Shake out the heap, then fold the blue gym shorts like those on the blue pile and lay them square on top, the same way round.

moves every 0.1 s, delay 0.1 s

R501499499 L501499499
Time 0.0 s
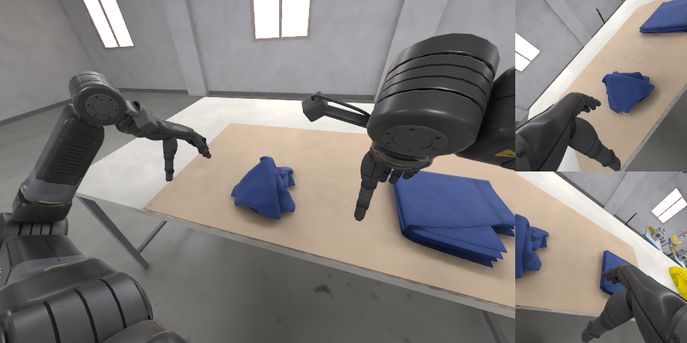C538 R546563311500600500562500579096t515488623i521606624m504606625r487607622l472604602e595522244 L451568349500600500438500421096t515512623i521394624m504394625r487393622l472396602e386571301 E538533

R512499492
R529499481
R541499474
R544499472
R544499472
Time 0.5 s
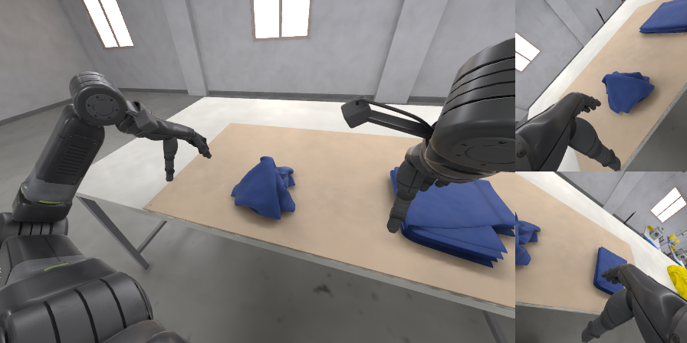C538 R560563302500600500562500579096t515488623i521606624m504606625r487607622l472604602e606524232 L451568349500600500438500421096t515512623i521394624m504394625r487393622l472396602e386571301 E538533

R543499472
R542498473
R542498473
R544499473
R544499472
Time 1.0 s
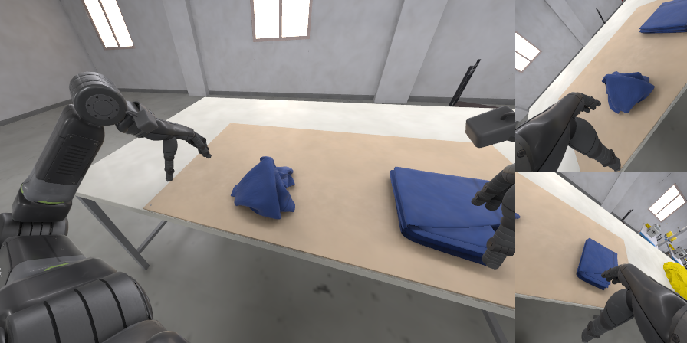C538 R583562287500600500562500579096t515488623i521606624m504606625r487607622l472604602e619531208 L451568350500600500438500421096t515512623i521394624m504394625r487393622l472396602e386572301 E538533

R543499473
R543499473
R543499473
R543499473
R544499472e499510457
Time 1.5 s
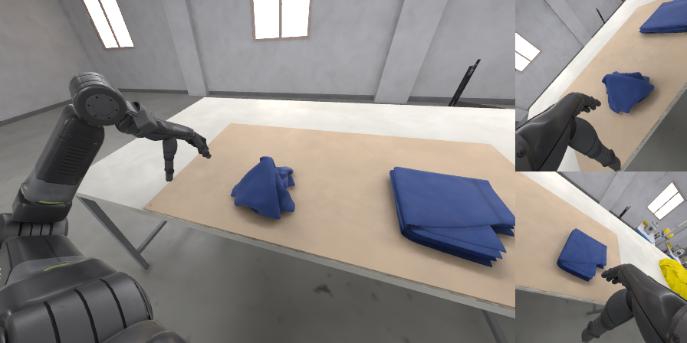C538 R605562273500600500562500579096t515488623i521606624m504606625r487607622l472604602e623539185 L451568350500600500438500421096t515512623i521394624m504394625r487393622l472396602e386572301 E538533

R544499472
R543498473
R543499474
R532500480
R515500490
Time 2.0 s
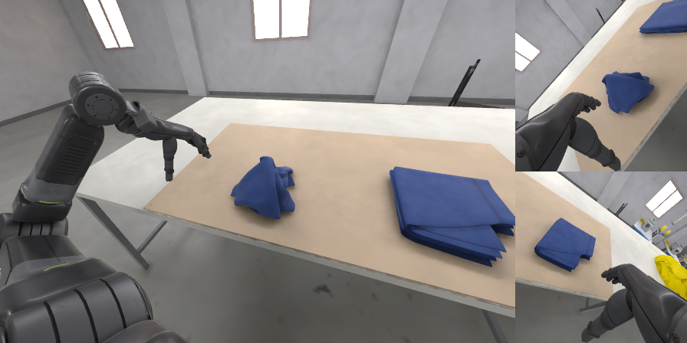C538 R626562260500600500562500579096t515488623i521606624m504606625r487607622l472604602e620544168 L451568350500600500438500421096t515512623i521394624m504394625r487393622l472396602e386572301 E538533

hold
hold
hold
hold
E490500
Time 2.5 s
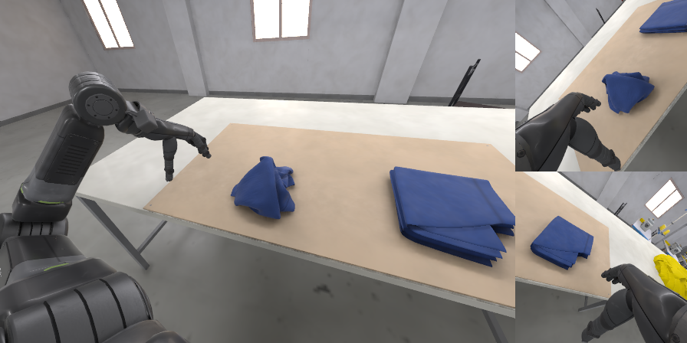C538 R627562259500600500562500579096t515488623i521606624m504606625r487607622l472604602e620544167 L451568350500600500438500421096t515512623i521394624m504394625r487393622l472396602e386572301 E538533

E466499
L500499500 E432499
E399498
E378498
E373498
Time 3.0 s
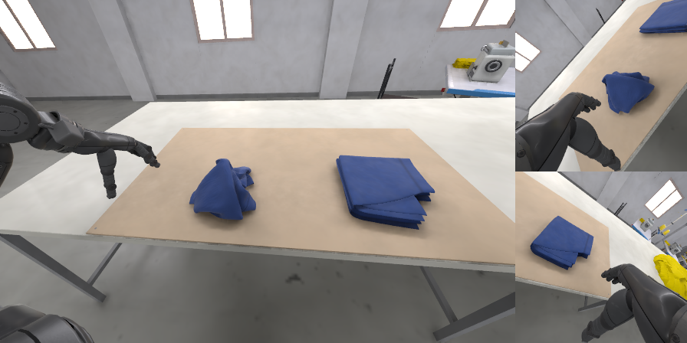C539 R607562302500600500530500595096t515488623i521606624m504606625r487607622l472604602e633544214 L411568325500600500470500405096t515512623i521394624m504394625r487393622l472396602e367571257 E517532

E386498
E415499
hold
hold
hold
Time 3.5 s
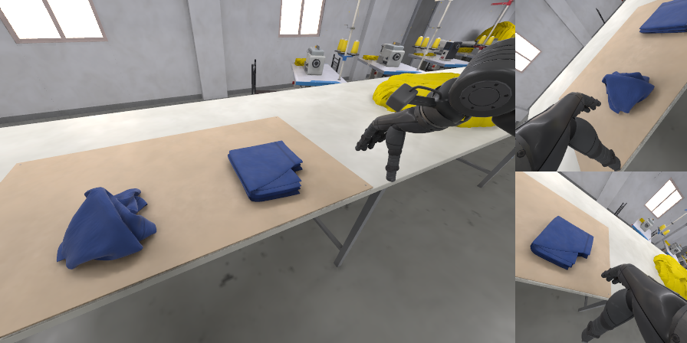C539 R566562340500600500488500599096t515488623i521606624m504606625r487607622l472604602e626544270 L377568279500600500512500401096t515512623i521394624m504394625r487393622l472396602e366571199 E492532

hold
hold
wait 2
B501502502
B504510510
B508523522
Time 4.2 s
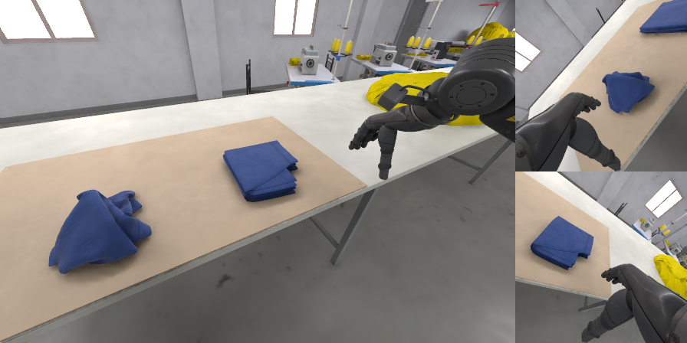C539 R565562340500600500487500599096t515488623i521606624m504606625r487607622l472604602e624544272 L377567278499600500513500401096t515512623i521394624m504394625r487393622l472396602e365571198 E492532

B513537534
B516548543
B518555550
B519559555
B519557554
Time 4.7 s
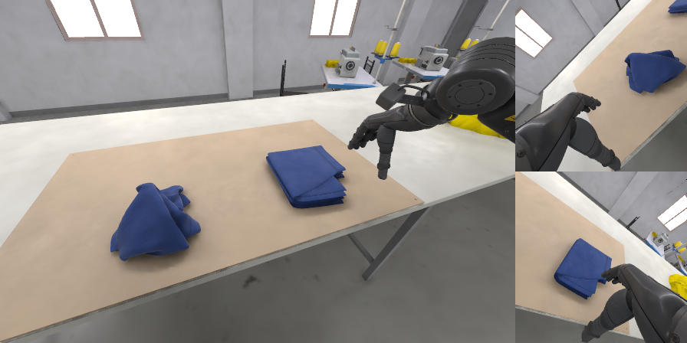C539 R565562340500600500487500599096t515488623i521606624m504606625r487607622l472604602e626544271 L377568278500600500513500401096t515512623i521394624m504394625r487393622l472396602e367572197 E492532

B518553550
B515545543
B512535533
B508522521
hold
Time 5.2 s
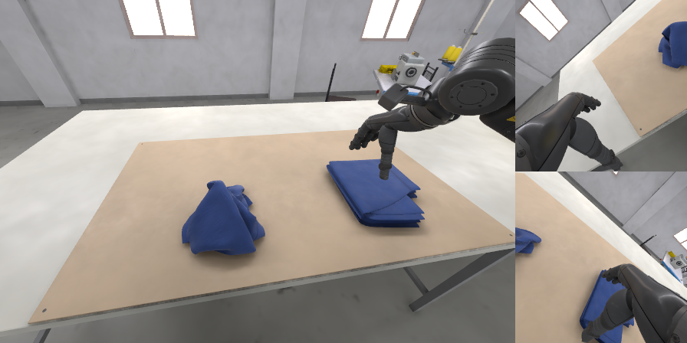C539 R566561340501600500487500599096t515488623i521606624m504606625r487607622l472604602e628544271 L378568278500600500513500401096t515512623i521394624m504394625r487393622l472396602e368571198 E492532

hold
hold
hold
hold
hold
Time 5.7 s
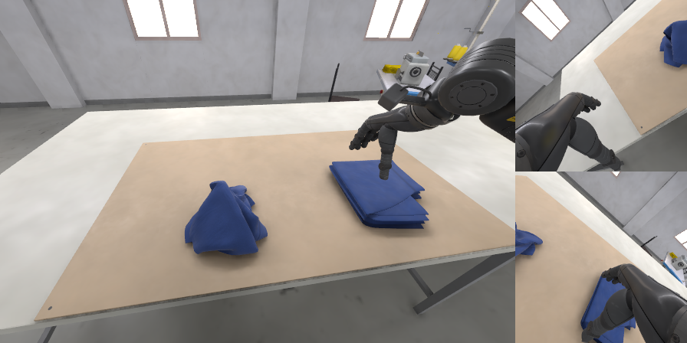C539 R565562340500600500487500599096t515488623i521606624m504606625r487607622l472604602e625544271 L377568278500600500513500401096t515512623i521394624m504394625r487393622l472396602e366571198 E492532

hold
hold
hold
E502502
E514511
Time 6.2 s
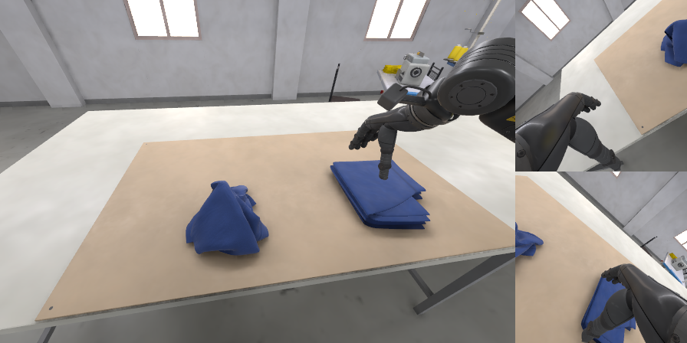C539 R565562340500600500487500599096t515488623i521606624m504606625r487607622l472604602e626544271 L377568278500600500513500401096t515512623i521394624m504394625r487393622l472396602e366571198 E492532

E530522
E536526
hold
hold
hold
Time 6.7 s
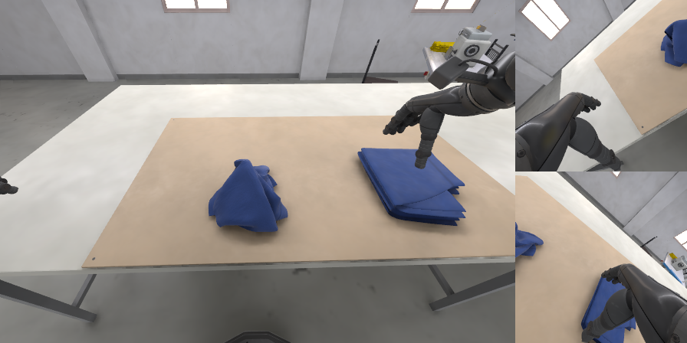C544 R580559332500600500500500600096t515488623i521606624m504606625r487607622l472604602e631542255 L385566295500600500499500400096t515512623i521394624m504394625r487393622l472396602e364569217 E500538

hold
hold
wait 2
R484508508500497500500t500504501i500497501m500496500r500496500l500497502
R468517515500493500500t500509501i500491501m500491500r500491500l500493504
R459522519500492500500t500511501i500489501m500488500r500488500l500491504
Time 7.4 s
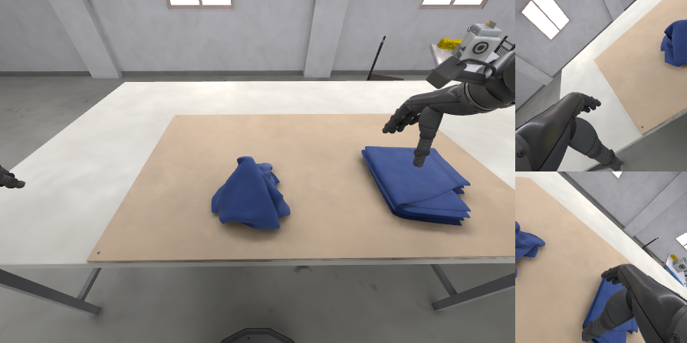C544 R574563334500600500496500600094t515493624i521601626m504602625r488602622l472601604e629542259 L385565296500600500499500400096t515512623i521394624m504394625r487393622l472396602e363569218 E500538

R460522519500492500500t500513500i500488500m500488500r500488500l501491504
R461522519500492500500t500512500i500489500m500488500r500488500l501492503
R462521518500492500500t500504500i500499500m500498500r500495500l500494502
R461521518501492501500t500510500i500495500m500496500r500494500l500493501
R461521518501492501500t500503500i500498500r500498500l500497500e480503526
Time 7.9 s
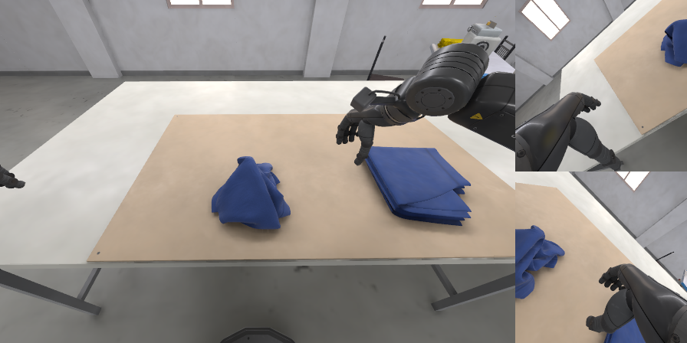C545 R553574344500600500482500598066t515507624i521589626m504589625r488587622l472588609e620543275 L386566296500600500499500400096t515512623i521394624m504394625r487393622l472396602e364569218 E500538

R461521518500492500500t500503500i500496500m500495500r500496500l500498500
R462520518500492500500t500503500m500499500r500498500
R461521518500492500500t501515499i500493500m500497500
R463521517501492501500t499500500i500501500m500499500
R472520512501494501500t500495500i500499500m500498500
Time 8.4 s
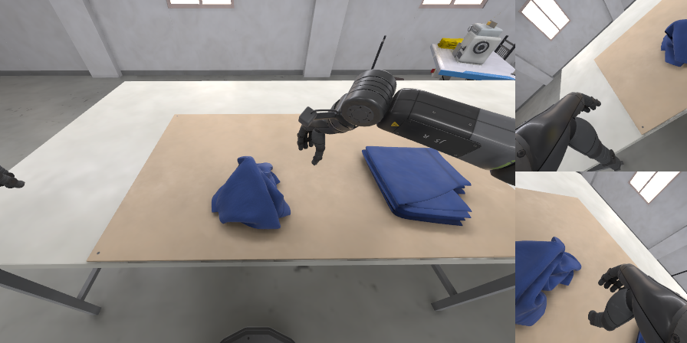C545 R532586354500600499467501594049t516519624i521582626m504584625r488584622l472586609e607546288 L386565296500600500499500400096t515512623i521394624m504394625r487393622l472396602e364569218 E500538

R481520508501496500500
R486520506500497500500
R485520506500497501500t500499500
R485519506500497501500
R485519506501497500500
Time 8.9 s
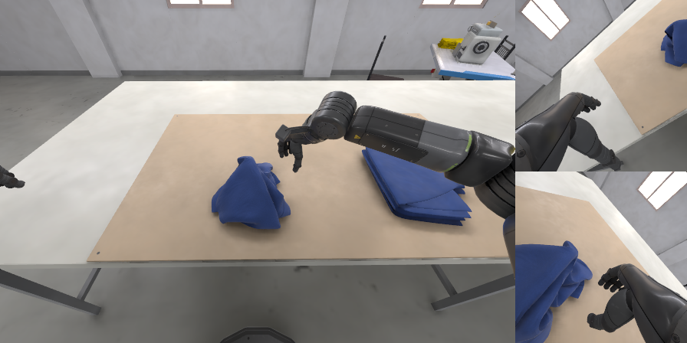C545 R523597358500600499461501592057t515511624i521583626m504583625r488584622l472586609e600552294 L386565296500600500499500400096t515512623i521394624m504394625r487393622l472396602e364569218 E500538

R485520506501497500500
R486518505
R492511503500499500500
hold
hold
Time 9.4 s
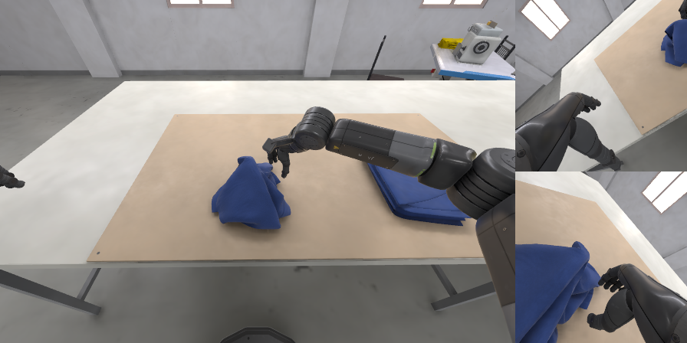C545 R517604361500600500458501591057t515511624i521583626m504583625r488584622l472586609e595555297 L386566296500600500499500400096t515512623i521394624m504394625r487393622l472396602e364569218 E500538

hold
hold
hold
R502498499
hold
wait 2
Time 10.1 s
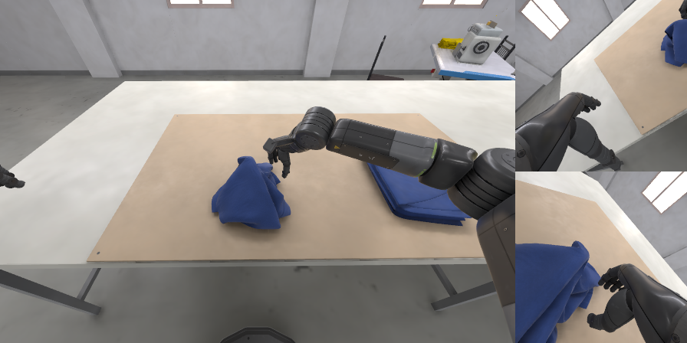C545 R517604361500600500458500591057t515511624i521583626m504583625r488584622l472586609e595555297 L386565296500600500499500400096t515512623i521394624m504394625r487393622l472396602e364569218 E500538

R502506497
R503514496
R504518496
R504516497
R503516496
R503516496
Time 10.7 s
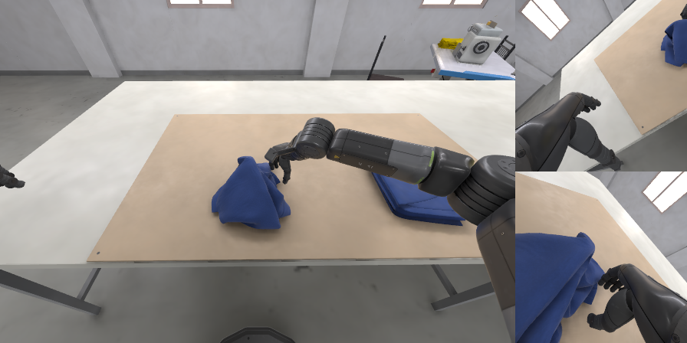C545 R519612359500600500458500591057t515511624i521583626m504583625r488584622l472586609e596559295 L386565296500600500499500400096t515512623i521394624m504394625r487393622l472396602e364569218 E500538

R501513498
R499510500
R498507501
R498506502
R497507502
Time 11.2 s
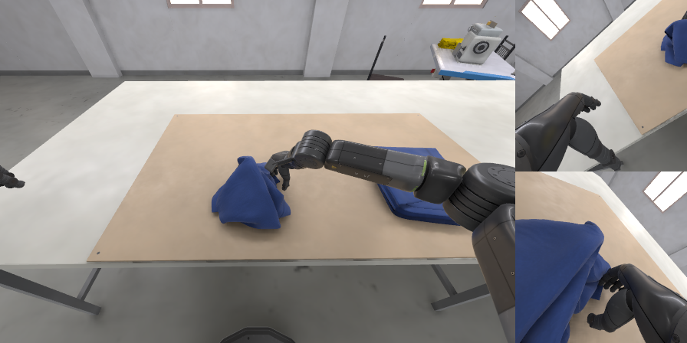C545 R518618359500600500458500591057t515511624i521582626m504583625r488584622l472586609e596562296 L386565296500600500499500400096t515512623i521394624m504394625r487393622l472396602e364569218 E500538

R497507501i500501500
R499504500
hold
hold
Ri501502500
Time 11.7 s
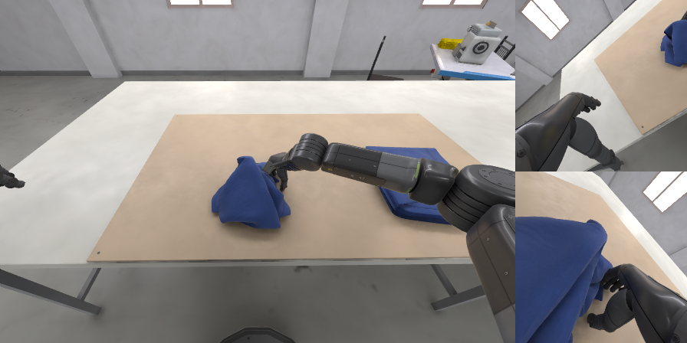C545 R517619360500600501458499591056t515511624i521582625m504583625r488583622l472586609e595563296 L386566296500600500499500400096t515512623i521394624m504394625r487393622l472396602e364569218 E500538

hold
Ri501503500
Rt500502500i500499500m500498500r500498500l500498500
Rt500505500i500495500m500495500r500495500l500495500
Rm500495500r500495500l500495500
Rt500505500i500495500m500495500r500495500l500495500
Rt500504500i500495500m500495500r500495500l500495500
Rt500504500i500495500m500495500r500495500l500495500
Rt500504500i500495500m500495500r500495500l500495500
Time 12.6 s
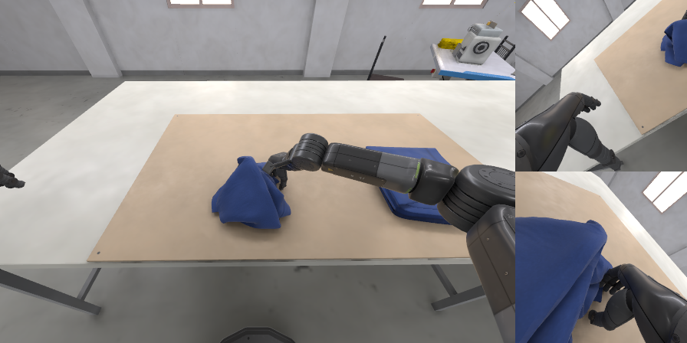C545 R517619360500600501458499591044t515518624i521577625m504576625r488576622l472577609e595563296 L386566296500600500499500400096t515512623i521394624m504394625r487393622l472396602e364569218 E500538

Rt500504500i500495500m500495500r500495500l500495500
Rt500504500i500495500m500495500r500495500l500495500
Rt499504500i500495500m500495500r500495500l500495500
Rt499504500i500495500m500494500r500495500l500495500
Rt500505500i500495500m500494500r500495500l500495500
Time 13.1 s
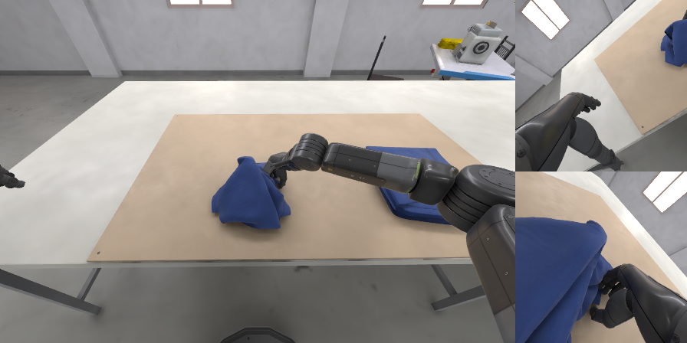C545 R517619360500600501458499591032t515523625i521572625m504569626r488568622l472569609e595563296 L386565296500600500499500400096t515512623i521394624m504394625r487393622l472396602e364569218 E500538

Rt500505500i500495500m500494500r500495500l500495500
Rt500505500i500494500m500494500r500495500l500495500
Rt500505500i500494500m500494500r500495500l500495500
Rt500505500i500494500m500494500r500495500l500495500
Rt500505500i501493500m500494500r500495500l500495500
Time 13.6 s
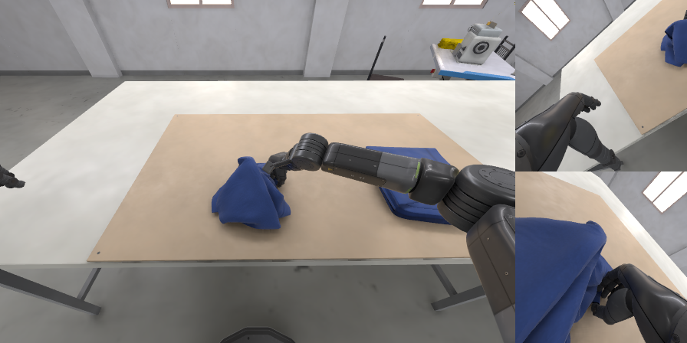C545 R517619360500600501458499591018t515530625i520567626m504560626r488560622l472561609e595563296 L386565296500600500499500400096t515512623i521394624m504394625r487393622l472396602e364569218 E500538

Rt500506499i501492499m500494499r500494500l501495500
Rt500506499i500492499m500494499r500494500l501495500
Rt500505500i500492500m500494500r500494500l500495500
Rt500504500i500497500m500495500r500494500l500495500
Rt500505500i500499499m500495500l500495500
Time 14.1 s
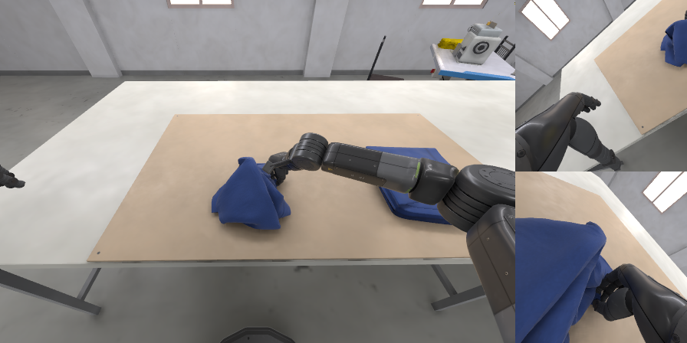C545 R517619360500600501458499591003t515537625i521559627m504551626r488551622l472553609e595563296 L386565296500600500499500400096t515512623i521394624m504394625r487393622l472396602e364569218 E500538

Rt500506500
Rt500507499
Rt500509499
Rt500507498i500497499m501496498
Rt501519492i499490496m501493496
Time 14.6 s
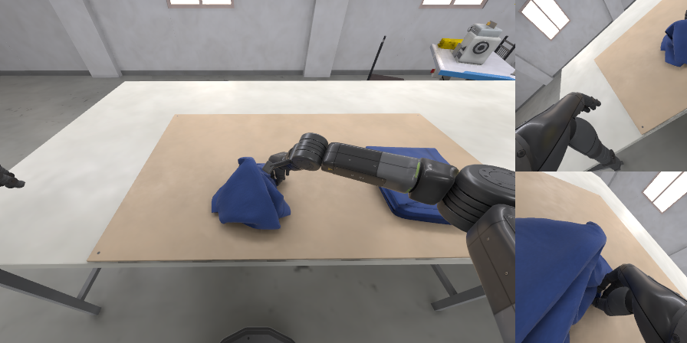C545 R517619360500600501458499591000t516540626i521561626m503549627r488547622l472549609e595563296 L386565296500600500499500400096t515512623i521394624m504394625r487393622l472396602e364569218 E500538

Rt502530485i499483494m501490494
Rt503532483i499481493m501490495
Rm502494497
Rt503527485
hold
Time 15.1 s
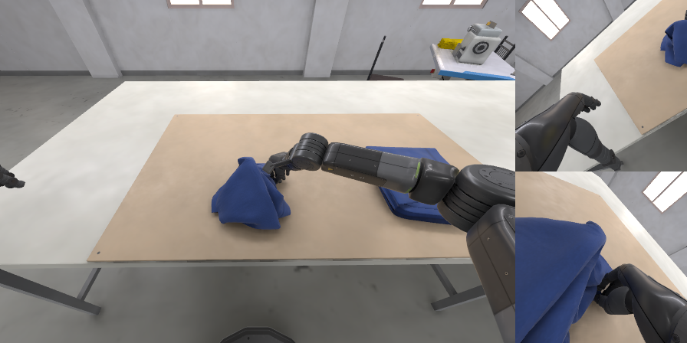C545 R517619360500600501458499591000t517547623i523561626m507543624r488547622l472549609e595563296 L386565296500600500499500400096t515512623i521394624m504394625r487393622l472396602e364569218 E500538

hold
Rt502527485
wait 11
R501500498
R501497498
R502494498
R502492499
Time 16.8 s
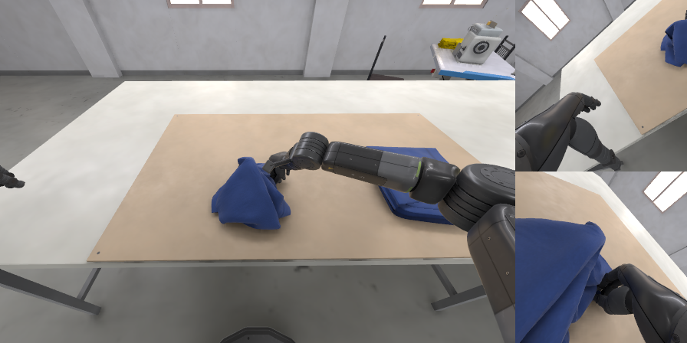C545 R517618360500600500458500591000t518547623i523561626m506543624r488547622l472549609e595562296 L386565296500600500499500400096t515512623i521394624m504394625r487393622l472396602e364569218 E500538

R502491499
R503490499
R505485498500501500500
R507480498500503500500
R507477498500504500500
